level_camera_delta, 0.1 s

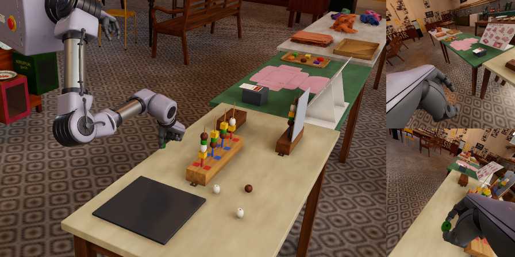R -62 735 1408, -22 97 11, 54 3 84, 8, tips 14 29 124, 22 62 126, 5 44 68, -12 41 60, -27 39 54. L -352 524 2072, 28 93 -25, -56 -6 -82, 18, tips 15 -24 124, 22 -69 126, 5 -44 74, -11 -40 66, -27 -38 59. Base. Camera 857, 2 43 90, 100 -6 0

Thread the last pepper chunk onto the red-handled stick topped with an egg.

R535478532500500499492t501505499i500495499m500500500r500500499l500500500 L500500500500500500501t500500500i500500500m500500500r500500500l500500500 B500500500
